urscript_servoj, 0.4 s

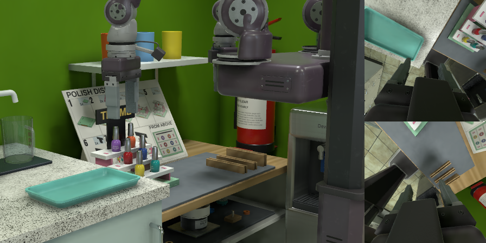R joints -22 7 36 118 0 19 -38, 317 -87 280, 0 0 -100, 87 -50 0, 70. L joints 36 -1 49 111 1 22 -20, 278 349 277, 0 0 -100, 30 -96 0, 73. Torso joints 856. Base. Camera -646 1193 493, 65 -74 -19, -75 -66 0
servoj([-0.3753, 0.1222, 0.6353, 2.0513, -0.0054, 0.3303, -0.6713]) # right
rq_move(66) # right
servoj([0.6349, -0.0183, 0.8476, 1.9350, 0.0101, 0.3786, -0.3433]) # left
rq_move(57) # left
set_torso([0.856])
set_base([0.000, 0.000, 0.0000])

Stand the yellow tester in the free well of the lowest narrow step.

halt
